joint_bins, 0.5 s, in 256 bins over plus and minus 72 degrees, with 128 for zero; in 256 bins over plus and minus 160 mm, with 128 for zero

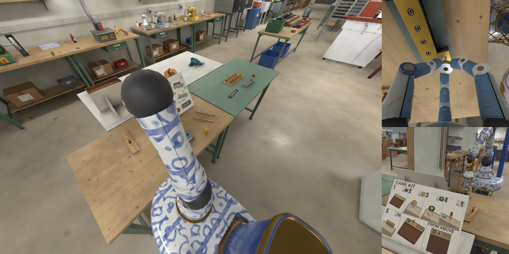R joints -5 18 -27 136 17 29 -171, 356 -105 94, 0 0 -100, -71 71 0, 18, tips 0 -16 146, 14 10 146, -16 7 146. Torso joints 590. Base. Camera -7 94 761, 44 -48 -76, -74 -68 0

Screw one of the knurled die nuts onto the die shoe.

128 128 128 128 128 128 128 5 128 128 128 128 128 128 128 128 128 128 128 128 128
